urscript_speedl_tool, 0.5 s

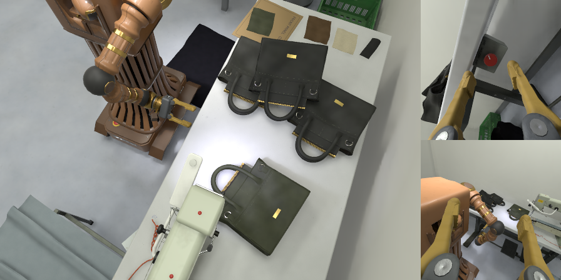R -599 513 611, 100 7 0, 0 7 -100, 100. L -76 1067 535, 91 1 -41, -26 77 -58, 58. Camera 1750, 1 93 38, 100 -1 0

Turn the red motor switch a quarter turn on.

speedl(in_tool([0.000, 0.000, 0.000, 0.00, 0.00, 0.00]), a=5) # right
rq_move(0) # right
speedl(in_tool([-0.001, 0.001, -0.010, 0.00, 0.00, 0.00]), a=5) # left
rq_move(75) # left
